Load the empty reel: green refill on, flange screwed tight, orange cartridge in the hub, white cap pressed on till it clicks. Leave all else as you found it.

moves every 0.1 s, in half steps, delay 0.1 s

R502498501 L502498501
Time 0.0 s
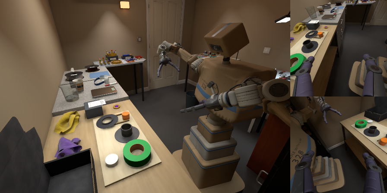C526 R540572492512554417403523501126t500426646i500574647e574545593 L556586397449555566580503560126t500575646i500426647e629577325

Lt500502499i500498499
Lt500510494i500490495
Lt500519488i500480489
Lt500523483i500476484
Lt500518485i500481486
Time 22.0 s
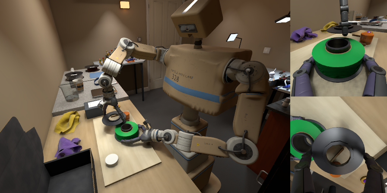C526 R452615420503600503411501546126t500424645i500573646e472524466 L476629402414526544545500589119t500569646i500433647e587603347

R561500451496460501500 L501500502
R561500453496462501500 Lt500474503i500538501
R554500457496466501500 L502502501
R541500469496474501500 L502506501
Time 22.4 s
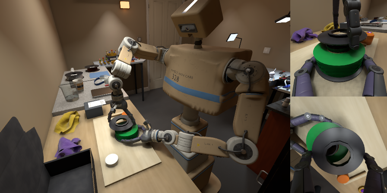C526 R465616409501600502402501519126t500424645i500573646e478523459 L476629402414526544545500589115t500568647i500436647e587603347

R527500480496482501500 L501512502
R514498492498490501500 L501516502499500498500
L502520501
L502520501
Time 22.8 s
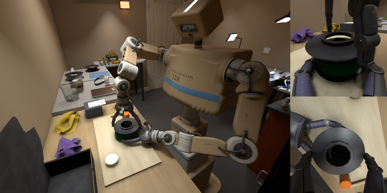C526 R471616404500600500400500505126t500424645i500573646e481523455 L476630402414524544545500589115t500568647i500436647e587604348

hold
hold
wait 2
R496498501
hold
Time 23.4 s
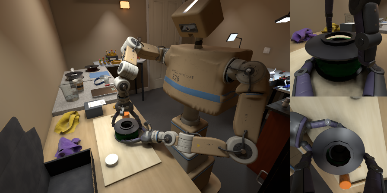C526 R471616404500600500400500505126t500424645i500573646e481523455 L476630402413524544545500589115t500568647i500436647e587604348

hold
hold
R497500503500492500500t500529507i500456505
R495502506500484500500t500530507i500455505
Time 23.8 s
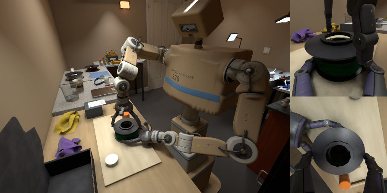C526 R471616404500600500400500505126t500424645i500573646e481523455 L476630402413524544545500589115t500568647i500436647e587604348

R497506505500482500500i500454505
R499508504500482500500
R501508502500480500500
R501506502500488500500
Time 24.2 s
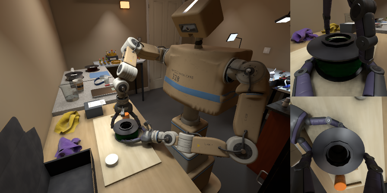C526 R470618404500600500400500493126t500424645i500573646e481524454 L476630402413524544545500589115t500568647i500436647e587604348

R501504504500532500500
R501502504498580501500
R501500504499602502500
R501500504501606502500
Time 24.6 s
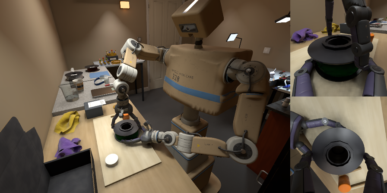C526 R470619404501600500401501514126t500424645i500573646e480526455 L476630402413524544545500589115t500568647i500436647e587604348

R501500504500606500500
R501502504500610500500
R501502502502610501500
R501500502502608501500e502516493
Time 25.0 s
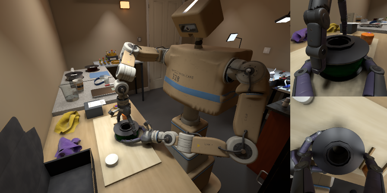C526 R470619405501600499439501579126t500424645i500573646e478530456 L476630402413524544545500589115t500568647i500436647e587604348

R502502501501606502500e501504498
R502502501501606502500e505502494
R502500501502606499500e503506495
R502500501502608499500e505500494
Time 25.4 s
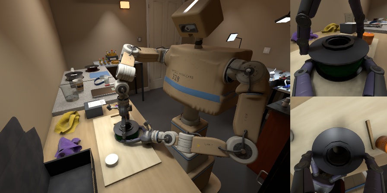C526 R470619405500600499513501599126t500424645i500573646e477532456 L476630402413524544545500589115t500568647i500436647e587604348

R501502502502608499500e505500494
R500502500502606499500e506504492
R500500500502606499500e506504492
R500500500500606500500e505502494
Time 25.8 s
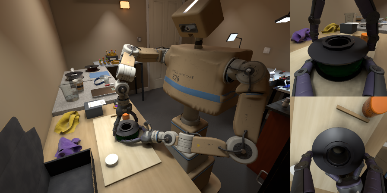C526 R471620405500600500579500561126t500424645i500573646e478532455 L476630402413524544545500589115t500568647i500436647e587604348

R500502500500608500500e505502494
R500502500499608498500e505502494
R500500500499606498500e505502494
R498500501499606498500e505504494
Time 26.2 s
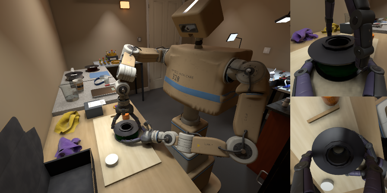C526 R471620404499600500599501488126t500424645i500573646e478532455 L476630401413524544545500589115t500568647i500436647e587604348

R498502501499608498500e501504498
R498502501499606498500e501504498
R499500502499608498500e500500500
R499502502498606501500e500502500
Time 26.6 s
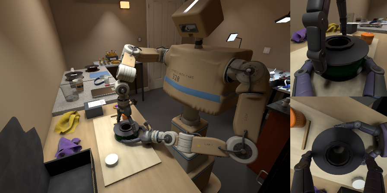C526 R471620404500600501562501422126t500424645i500573646e479532454 L475630401413524544545500589115t500568647i500436647e587604348

R499502502498606501500e500502500
R499500502498608501500
R499500502498610499500e500504500
R499502502498608499500e497502503
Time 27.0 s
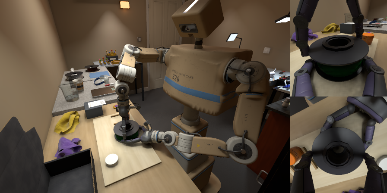C526 R471620404499600501490501401126t500424645i500573646e479533454 L475630402413524544545500589115t500568647i500436647e587604348

R499502502498608501500
R499502502498600501500
R499502502498564501500
hold
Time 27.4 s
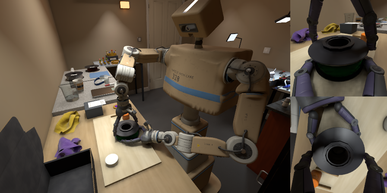C526 R470620404500600501424501435126t500424645i500573646e478535454 L475630402413524544545500589115t500568647i500436647e587604348

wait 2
R501500502t500515505i500477506
R501498502t500499500i500500501
R501496504t500498499i500502500
R501494504t500496498i500503499
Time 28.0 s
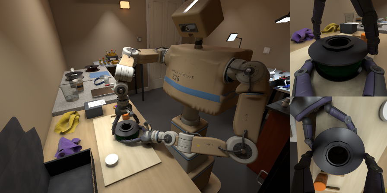C526 R470620404500600500417501444126t500423645i500574646e478535455 L475630402413524544545500589115t500568647i500436647e587604348

R501492502t500493495i500507495e504486499
R501492502500490500500t500495497i500508495e507484496
R503494503500452500500t500498499i500505497e508476498
R501496504500414500500t500501500
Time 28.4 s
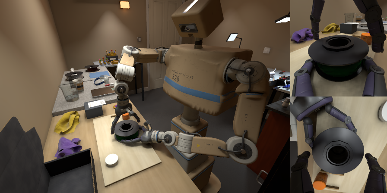C526 R470619404500600500418500442126t500416641i500581643e478533455 L476630401413524544545500589115t500568647i500436647e587604348

R501498504500394500500
R501498502500392500500t500501500
R501498502500392500500
R501498502500392500500
